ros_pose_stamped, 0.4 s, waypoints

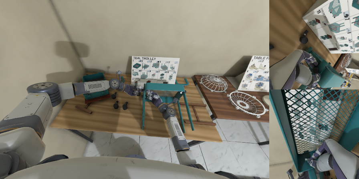R 578 -55 146, 29 84 45, 87 -5 -48, 0, tips 16 38 124, 17 50 125, 7 45 63, -10 43 56, -22 41 51. L 583 -12 161, 0 -100 0, -39 0 92, 25, tips 16 -27 125, 24 -67 126, 6 -67 125, -10 -42 64, -22 -41 57. Base. Head 5 49. Camera 128 6 679, 65 5 -76, 8 -100 0
right_pose: {position: {x: 0.5782, y: -0.0553, z: 0.1459}, orientation: {x: -0.497, y: -0.171, z: -0.527, w: 0.668}}
right_gripper: {position: 0.0000}
right_thumb: {thumb_x: 0.0162, thumb_y: 0.0378, thumb_z: 0.1245}
right_index: {index_x: 0.0167, index_y: 0.0505, index_z: 0.1252}
right_middle: {middle_x: 0.0069, middle_y: 0.0448, middle_z: 0.0630}
right_ring: {ring_x: -0.0101, ring_y: 0.0434, ring_z: 0.0557}
right_little: {little_x: -0.0219, little_y: 0.0415, little_z: 0.0509}
left_pose: {position: {x: 0.5832, y: -0.0115, z: 0.1609}, orientation: {x: 0.691, y: -0.142, z: 0.143, w: 0.694}}
left_gripper: {position: 0.0251}
left_thumb: {thumb_x: 0.0155, thumb_y: -0.0268, thumb_z: 0.1246}
left_index: {index_x: 0.0236, index_y: -0.0673, index_z: 0.1258}
left_middle: {middle_x: 0.0065, middle_y: -0.0666, middle_z: 0.1249}
left_ring: {ring_x: -0.0101, ring_y: -0.0416, ring_z: 0.0638}
left_little: {little_x: -0.0221, little_y: -0.0408, little_z: 0.0572}
base: {forward: 0.0000, left: 0.0000, turn_left: 0.000}
head: {pan: 0.082, tilt: 0.859}

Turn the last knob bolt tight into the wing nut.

right_pose: {position: {x: 0.5779, y: -0.0551, z: 0.1466}, orientation: {x: -0.497, y: -0.171, z: -0.527, w: 0.668}}
right_thumb: {thumb_x: 0.0203, thumb_y: 0.0539, thumb_z: 0.1195}
right_index: {index_x: 0.0187, index_y: 0.0385, index_z: 0.1202}
right_middle: {middle_x: 0.0068, middle_y: 0.0449, middle_z: 0.0637}
right_ring: {ring_x: -0.0102, ring_y: 0.0436, ring_z: 0.0553}
right_little: {little_x: -0.0216, little_y: 0.0409, little_z: 0.0517}
left_pose: {position: {x: 0.5831, y: -0.0107, z: 0.1599}, orientation: {x: 0.691, y: -0.142, z: 0.144, w: 0.694}}
left_gripper: {position: 0.0021}
left_thumb: {thumb_x: 0.0145, thumb_y: -0.0328, thumb_z: 0.1246}
left_index: {index_x: 0.0237, index_y: -0.0591, index_z: 0.1259}
left_middle: {middle_x: 0.0065, middle_y: -0.0609, middle_z: 0.1252}
left_ring: {ring_x: -0.0101, ring_y: -0.0406, ring_z: 0.0661}
left_little: {little_x: -0.0211, little_y: -0.0388, little_z: 0.0593}
base: {forward: 0.0000, left: -0.0002, turn_left: 0.000}
head: {pan: 0.083, tilt: 0.859}
